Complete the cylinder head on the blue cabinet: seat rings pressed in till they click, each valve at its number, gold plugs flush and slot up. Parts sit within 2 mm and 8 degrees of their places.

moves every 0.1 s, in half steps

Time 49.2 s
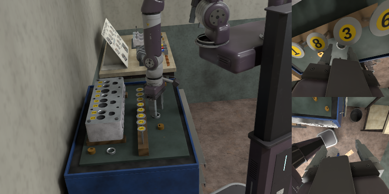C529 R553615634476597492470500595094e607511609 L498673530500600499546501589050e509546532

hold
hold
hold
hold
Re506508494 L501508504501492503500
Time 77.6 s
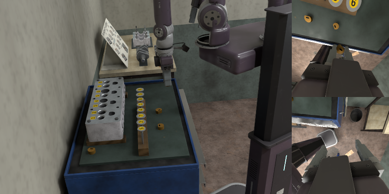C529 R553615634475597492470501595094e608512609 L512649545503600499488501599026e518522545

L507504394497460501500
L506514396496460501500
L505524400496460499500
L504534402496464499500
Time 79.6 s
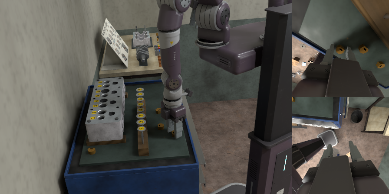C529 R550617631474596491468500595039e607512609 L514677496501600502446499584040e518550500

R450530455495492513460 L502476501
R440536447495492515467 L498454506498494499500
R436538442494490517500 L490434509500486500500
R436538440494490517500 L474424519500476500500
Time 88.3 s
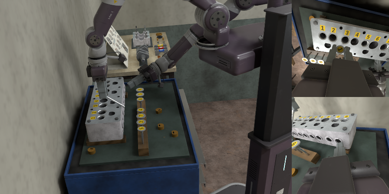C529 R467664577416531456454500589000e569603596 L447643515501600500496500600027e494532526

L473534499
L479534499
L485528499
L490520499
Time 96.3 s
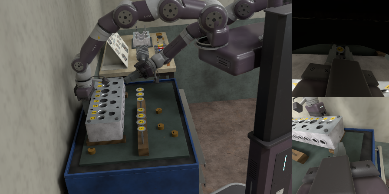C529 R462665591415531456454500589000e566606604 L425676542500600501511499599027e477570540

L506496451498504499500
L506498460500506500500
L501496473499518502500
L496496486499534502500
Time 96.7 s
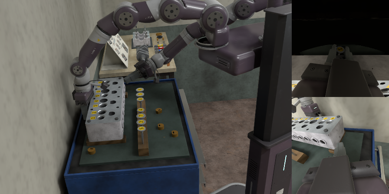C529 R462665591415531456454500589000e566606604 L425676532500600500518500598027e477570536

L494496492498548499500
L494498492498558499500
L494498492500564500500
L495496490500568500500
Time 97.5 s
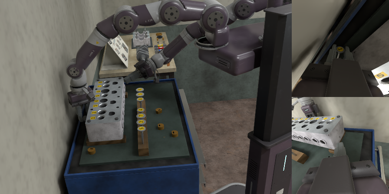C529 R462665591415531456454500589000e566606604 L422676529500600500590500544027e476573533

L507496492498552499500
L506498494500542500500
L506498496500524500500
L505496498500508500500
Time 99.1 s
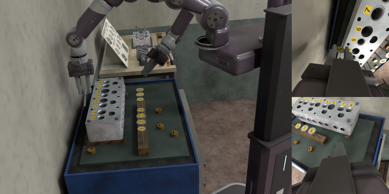C529 R485654583434561457445500584000e566564601 L427646532500600500599500514027e483546536

R571456501517496476500 L564470584501504498500
R569452509514498477500 L569484589501504498500
R568450517512500479500 L569490589501506498500
R567446527513502481500 L570492590501506498500
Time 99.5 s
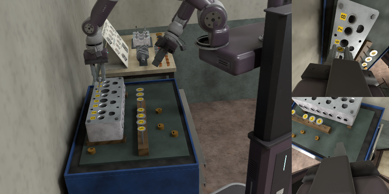C529 R500643586446576464445500583000e572545599 L442641553500600499599500510027e490535546

R564442535513506481500 L570494590503506499500
R565442539511508481500 L570494590502506501500
R563442543510508482500 L569498589
R563440545510508482500 L568504591501504498500
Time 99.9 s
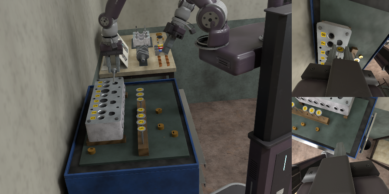C529 R511632593453584472449500586000e581529600 L454641569499600500600501507027e498529557

R563440545510508482500e525464502 L569516589501506498500e516496556
R560444542508508482500 L561538580
R556448539508508484500 L552562569503502499500
R543462530506506487500 L538584549
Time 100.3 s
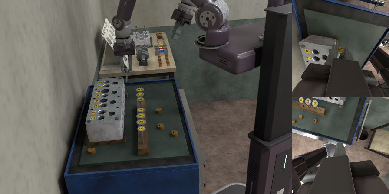C529 R524619603462591480454500589000e591517601 L467651587501600499600500505027e500532569

R527476520505504491500 L526598530
R514490507 L515596518
R506496502 L511586510
L509562505
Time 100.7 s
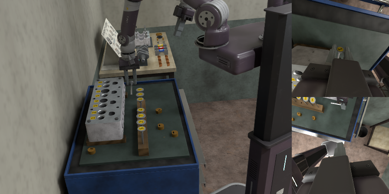C529 R526617605465592482455500589000e593514601 L469668591501600500600499504027e495547576

L506540500
L504524499
L504520499
L502512501
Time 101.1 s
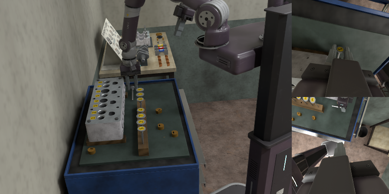C529 R527617605465592482455500589000e593514601 L470675591501600500600499504027e493553577

R503498499 L501506498
L503502499
L503500499502500501511
hold
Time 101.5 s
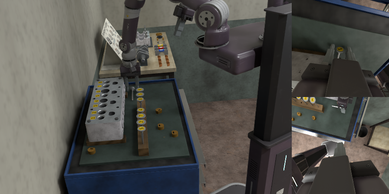C529 R526617605465592482455500589000e593514601 L470677591501600500600499504038e493554577

L503496499
L503484499
L503474499499496502500
L504472499500472500500
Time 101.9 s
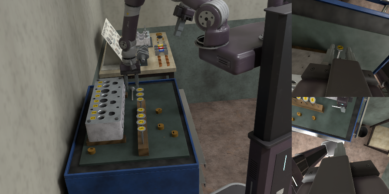C529 R526617605465592482455500589000e593514601 L470673591500600500600500508038e493552577

L504474499500442500471
L504482495500412500500
L502490494500392500500
L502496494501384498500
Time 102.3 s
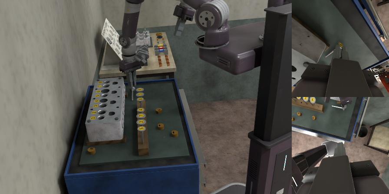C529 R526617605465592482455500589000e593514601 L470670590500600500573500568009e494549576

L501496496501382498500
L503496499502380501500
L504498499502388501500
L504498499500430500500
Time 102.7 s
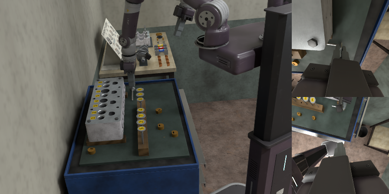C529 R526617605465592482455500589000e593514601 L470670590500600500500500600009e494548576

L502498501500474500500
L502498501
L503498499
hold
hold
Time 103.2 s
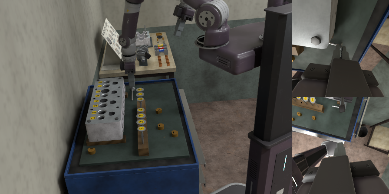C529 R526617605465592482455500589000e593514601 L470670590500600500495500600009e494549576

L498502499
L493506502500502500500
L496510501
L500510500
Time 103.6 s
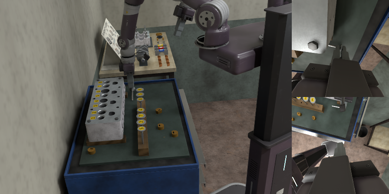C529 R526617605465592482455500589000e593514601 L469672590500600500496500600009e493550576

L503510499
L503508497
L504506495
L503504497
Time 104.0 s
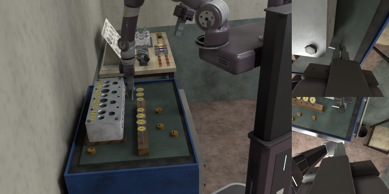C529 R526617605465592482455500589000e593514601 L469674590500600500496500600009e493552576

L503502499
L503502499500500500497
hold
hold
hold
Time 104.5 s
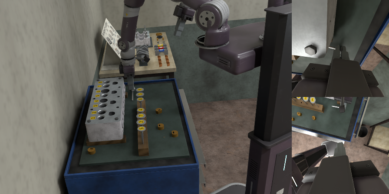C529 R527617605465592482455500589000e593514601 L469675590500600500496500600008e493553576

hold
L504500482500502500500
L505500466
L506500451500504500504
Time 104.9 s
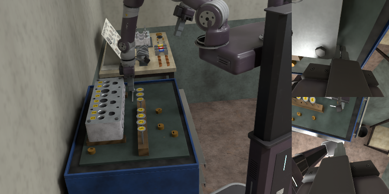C529 R526617605465592482455500589000e593514601 L469674586500600500498500600009e492552574

L506500441500506500500
L506500432500506500497
L505498430499506502500
L508500429499506502500
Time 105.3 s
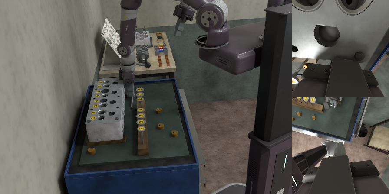C529 R527617605465592482455500589000e593514601 L469675572500600500502500600009e490550566

L508500429498506499500
L505500432498506499500
L505500438500506500500
L506500447500506500500
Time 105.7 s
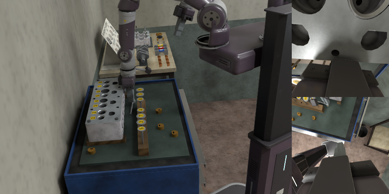C529 R526617605465592482455500589000e593514601 L470674560500600501506499600009e487549555

L506500458498508499500
L505500474497518501500
L503500491497532501500
L501500496500546500500
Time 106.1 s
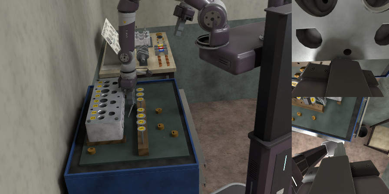C529 R527617605465592482455500589000e593514601 L470674554500600500524500597009e487549551

L501500498500554500500
L501502498500562500500
L503502499499568502500
L503500497499574502500
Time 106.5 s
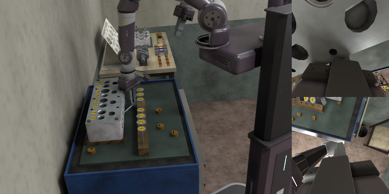C529 R527617605465592482455500589000e593514601 L470674554500600501565500576009e487549551

L503500497498578499500
L501500498498580499500
L499500497500584500500
L499500497500586500500
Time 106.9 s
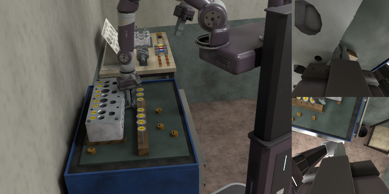C529 R527617605465592482455500589000e593514601 L470674553501600500596499526009e487549551

L499500497499586502500
L503500499499584502500
L505502498500584500500
L507500498500582500500
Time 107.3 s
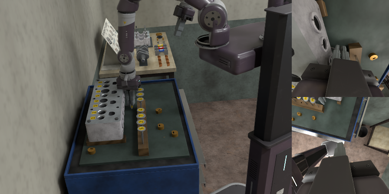C529 R527617605465592482455500589000e593514601 L470675553500600500596500472009e487549550

L505500498500580500500
L503500499497576501500
L501500498499570502500
L503500499500564500500
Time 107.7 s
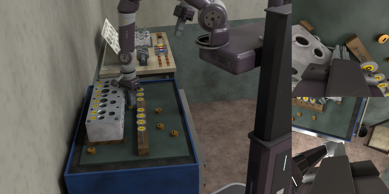C529 R527617605465592482455500589000e593514601 L470674552500600500562500422009e487549550

L503500499500558500500
L503500499500550500500
L501502496500540500500
L503502486500522500500
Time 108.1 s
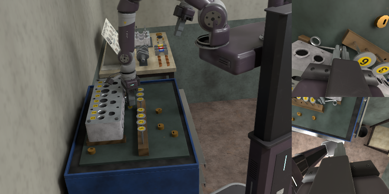C529 R527617605465592482455500589000e593514601 L470674552500600500533500406009e487549550

L503500472500504500500
L504500457500494500500
L504500451500490500500
L507500454498492499500
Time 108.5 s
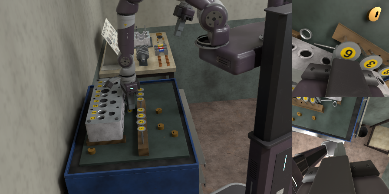C529 R526617605465592482455500589000e593514601 L470674543500600500536500407009e487549543

L507500462498490499500
L504500476500478500500
L503500491500466500500
L503500497500454500500
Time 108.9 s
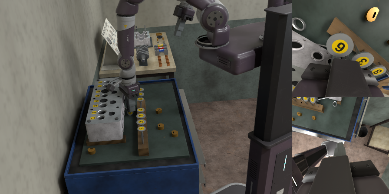C529 R527617605465592482455500589000e593514601 L471674539500600500549500413009e487549539

L503502497500444500500
L504502495500434500500
L504502495500430500500
L502500494500424500500
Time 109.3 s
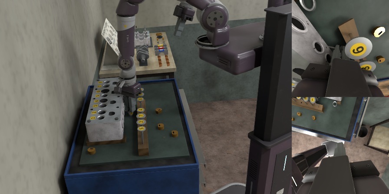C529 R527617605465592482455500589000e593514601 L471674539500600500582500443009e487549539

L502500494501422498500
L500502494501422498500
L498502495500422500500
L502500494502422501500
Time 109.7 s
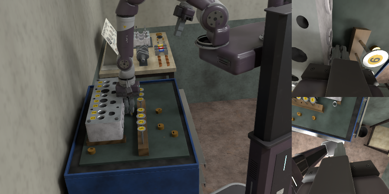C529 R526617605465592482455500589000e593514601 L470675538500600500600500502010e487549538

L506500496502426501500
L508500496500432500500
L508500496500438500500
L507502498500448500500
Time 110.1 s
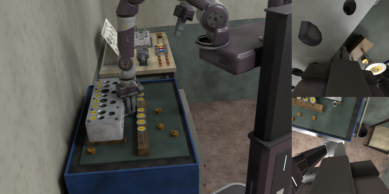C529 R526617605465592482455500589000e593514601 L471674537499600500588500548009e487549538

L506502496501456498500
L505500491501460498500
L503500484500462500500
L503500478500456500500
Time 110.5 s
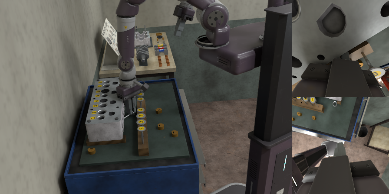C529 R527617605465592482455500589000e593514601 L471674535500600500573500568009e487549536

L503500473502454501500
L502500482500470500500
L503500492500488500500
hold
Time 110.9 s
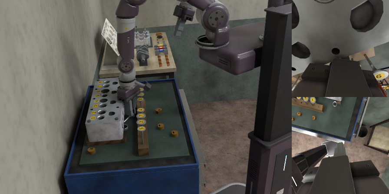C529 R527617605465592482455500589000e593514601 L471674532500600500556499583009e487549533

hold
L502502488500478500500
L504502476500458500500
L505500474500456500500
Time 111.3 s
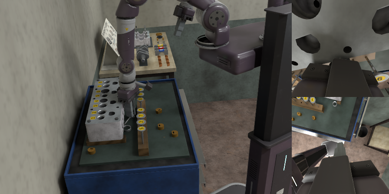C529 R527617605465592482455500589000e593514601 L471674529500600500540500592009e487549531

L505500480500464500500
L503502503500476500500
L501502528500488500500
L501500547500494500500
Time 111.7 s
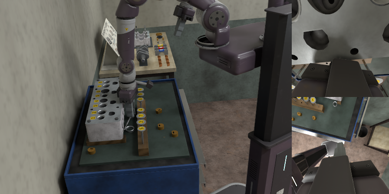C529 R527617605465592482455500589000e593514601 L471675531500600500526500597009e487549532

L501500559500494500500
L500500568500494500500
L500500568500494500500
L501500566500494500500
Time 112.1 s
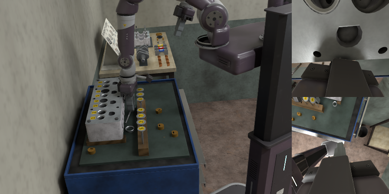C529 R527617605465592482455500589000e593514601 L471675544500600500521500598009e487549542

L500500561502494501500
L501500553502494501500
L501500545
L504500537
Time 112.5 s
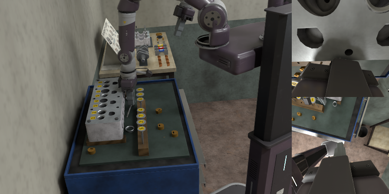C529 R527617605465592482455500589000e593514601 L471675554500600500518500598009e487549551

L509500535502504501500
L515500541502506501500
L520500547500508500500
L522500552500510500500
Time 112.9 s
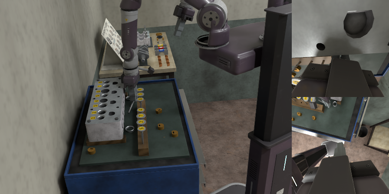C529 R526617605465592482455500589000e593514601 L473675562500600500522500598009e489549558

L521500556500510500500
L522500554500510500500
L518500551502508501500
L517500544502508501500
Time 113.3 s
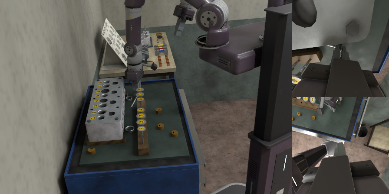C529 R527617605465592482455500589000e593514601 L477675574500600500529500596009e492549567

L515500535
L510500520500504500500
hold
hold
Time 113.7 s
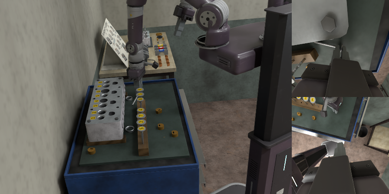C529 R527617605465592482455500589000e593514601 L478675578500600499531501595009e494549571

hold
L503500499502500501505
hold
hold
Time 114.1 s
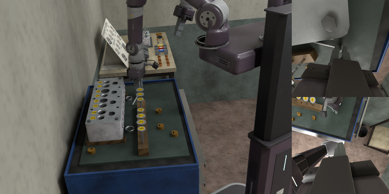C529 R526617605465592482455500589000e593514601 L478675578500600500531500595014e493549571

hold
L503490499
L503478499
L501458498500496500500
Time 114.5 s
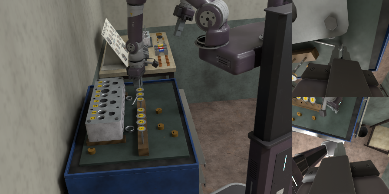C529 R526617605465592482455500589000e593514601 L478672578500600500531500595014e494547570

L499432497501486503500
L489412494502474505500
L472402488501466509500
L454414480499464508531
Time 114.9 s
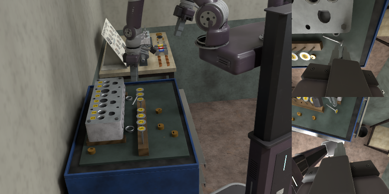C529 R527617605465592482455500589000e593514601 L473654576494600501512500599015e500533566

L437440474500466506500
L440472477501474504500
L460498486499486504500
L483508494
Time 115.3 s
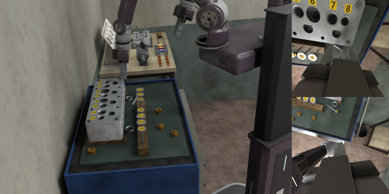C529 R526617605465592482455500589000e593514601 L463650572492600500496500600045e500530561

hold
L504498499
hold
hold
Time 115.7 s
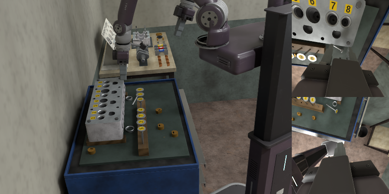C529 R527617605465592482455500589000e593514601 L463650572491600499496500600045e499531561

hold
hold
hold
hold
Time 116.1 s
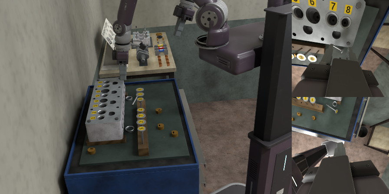C529 R526617605465592482455500589000e593514601 L463650572491600499496500600045e499531561

L504496489502500501505
L502496475
L502496452499500502500
L500496432499502502500
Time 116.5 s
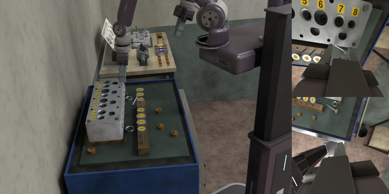C529 R526617605465592482455500589000e593514601 L462650566491600500497500600050e499530558

L500494415501504504500
L500494403499504504500
L500492396499504504500
L500492396499504504500
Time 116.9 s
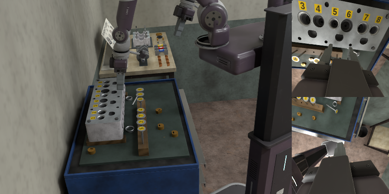C529 R526617605465592482455500589000e593514601 L462649545488599501500499600050e498528545

L500492396499504504500
L500494396499504504500
L498494396498504506500
L500496396
